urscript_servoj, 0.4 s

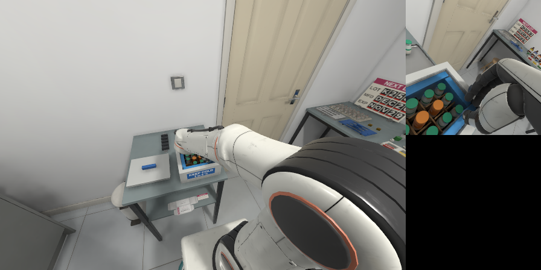R joints -17 -8 134 -70 68 96, 483 -29 123, 9 -5 -99, 39 -92 8, 17, tips 21 47 176, 34 85 178, 9 86 178, -14 57 94, -30 56 85. Torso joints 494. Base. Camera 23 135 710, 73 -20 -65, -26 -97 0
servoj([-0.2883, -0.1453, 2.3436, -1.2136, 1.1792, 1.6787])
rq_move(222)
set_thumb([0.021, 0.047, 0.176])
set_index([0.034, 0.085, 0.178])
set_middle([0.009, 0.086, 0.178])
set_ring([-0.014, 0.057, 0.094])
set_little([-0.030, 0.056, 0.085])
set_torso([0.494])
set_base([0.000, 0.000, 0.0000])

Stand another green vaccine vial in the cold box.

servoj([-0.2425, -0.2395, 2.3548, -1.1587, 1.0743, 1.3641])
rq_move(244)
set_thumb([0.021, 0.051, 0.176])
set_index([0.034, 0.076, 0.178])
set_middle([0.009, 0.079, 0.178])
set_little([-0.030, 0.056, 0.084])
